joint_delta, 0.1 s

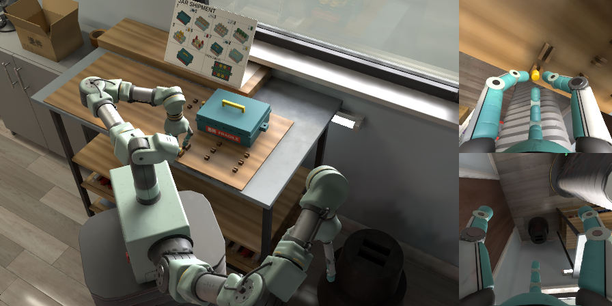R joints -24 132 57 95 -99 135 80, 377 -318 1274, 0 0 -100, 0 100 0, 142, tips 0 -82 147, 71 41 147, -71 41 147. L joints 74 112 -79 136 -120 99 2, 206 481 944, 0 0 -100, 99 13 1, 27, tips 0 21 146, 19 -11 147, -18 -11 147. Torso joints 356. Base. Camera -29 -919 2340, 21 66 -72, 95 -32 -2

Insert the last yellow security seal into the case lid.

L495495471499490469513499t500500501i500500500m500500500
